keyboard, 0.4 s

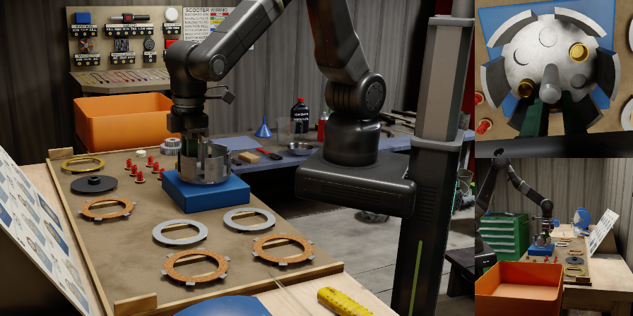R -96 385 1091, 0 100 0, 42 0 -91, 18. Base. Camera 1357, 1 32 95, 100 -2 0

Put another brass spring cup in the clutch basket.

> f2 z15
